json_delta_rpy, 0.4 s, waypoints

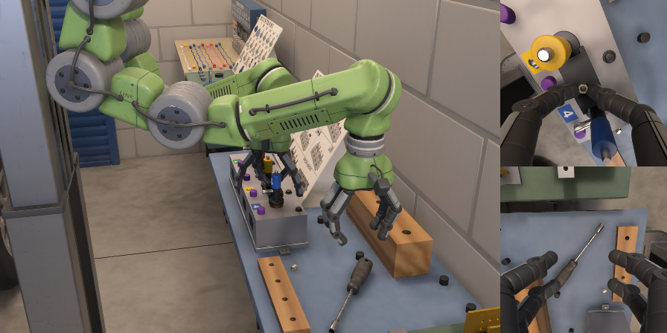R 455 -334 199, 0 1 -100, -100 0 0, 55, tips 18 -36 146, 18 35 146, -18 36 146, -18 -36 146. L 377 19 128, 0 0 -100, 88 -47 0, 5, tips 19 10 147, 18 -11 147, -18 -74 147, -18 74 147. Base. Camera 131 -1096 682, 16 90 -41, 98 -18 -2

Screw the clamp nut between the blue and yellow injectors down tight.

{"right": {"position": {"x": 0.6, "y": 0.4, "z": -0.1}, "rotation": {"roll": -0.1, "pitch": 0.0, "yaw": 0.0}, "thumb": {"thumb_x": 0.0, "thumb_y": -0.1, "thumb_z": 0.0}, "index": {"index_x": 0.0, "index_y": 0.3, "index_z": 0.0}, "middle": {"middle_x": 0.0, "middle_y": 0.6, "middle_z": -0.1}, "ring": {"ring_x": 0.0, "ring_y": -0.3, "ring_z": 0.0}}, "left": {"position": {"x": -4.6, "y": 6.3, "z": 10.3}, "rotation": {"roll": 0.2, "pitch": -0.3, "yaw": -23.3}, "grip": 0.00, "thumb": {"thumb_x": -1.9, "thumb_y": -10.5, "thumb_z": -5.3}, "index": {"index_x": 0.0, "index_y": 13.1, "index_z": -6.1}, "middle": {"middle_x": 0.0, "middle_y": 0.7, "middle_z": -0.1}, "ring": {"ring_x": 0.0, "ring_y": -0.7, "ring_z": -0.1}}, "base": {"forward": 0.0, "left": 0.1, "turn_left": 0.0}}
